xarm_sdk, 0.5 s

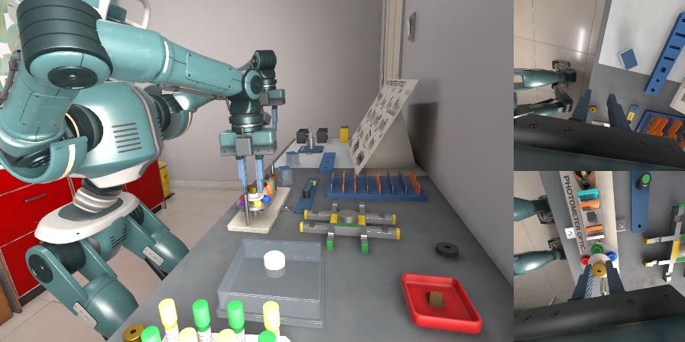R 430 -58 80, 0 0 -100, 100 8 0, 23. L 372 303 147, -1 0 -100, 100 0 -1, 30. Base. Camera 633 -615 290, -31 91 -29, 95 30 -8
right.set_servo_cartesian([429.9, -58.1, 79.6, 179.9, -0.1, 94.5])
right.set_gripper_position(180)
left.set_servo_cartesian([372.4, 302.9, 146.8, -179.7, 0.0, 89.9])
left.set_gripper_position(230)
base.move(0.0, 0.0, 0.0)

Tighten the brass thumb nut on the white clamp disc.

right.set_servo_cartesian([429.7, -58.3, 79.2, 179.9, 0.0, 96.3])
right.set_gripper_position(296)
left.set_servo_cartesian([372.5, 302.9, 146.8, -179.7, 0.0, 89.9])
base.move(0.1, -0.1, 0.0)
